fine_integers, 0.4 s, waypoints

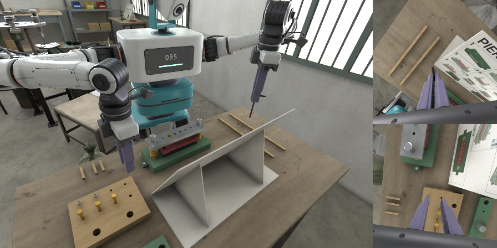R 432 -252 131, 0 1 -100, 98 17 0, 29. L 411 212 239, 1 0 -100, 83 -56 1, 4. Base. Camera 836 -284 539, -72 38 -58, 44 90 4
43207,-25236,13065,-20158,-24008,-21,2907,41069,21177,23864,27701,14693,112,424,0,0,0

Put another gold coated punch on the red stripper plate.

46719,-30767,8865,-20200,-24039,-4,2907,41067,21175,23851,27709,14698,112,0,4,1,0
